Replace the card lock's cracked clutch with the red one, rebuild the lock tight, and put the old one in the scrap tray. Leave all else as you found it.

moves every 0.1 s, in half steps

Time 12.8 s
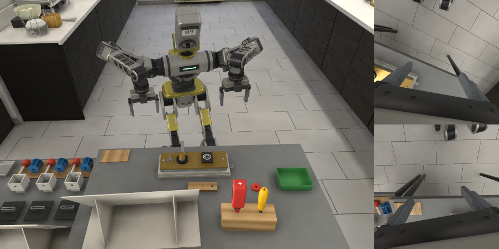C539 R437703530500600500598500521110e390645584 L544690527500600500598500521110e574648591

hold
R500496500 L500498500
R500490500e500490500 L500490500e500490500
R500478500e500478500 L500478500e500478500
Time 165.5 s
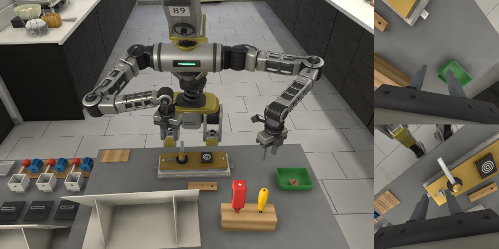C539 R469703481500600500593500464040e398657485 L569703450500600500588500547046e615636505

done
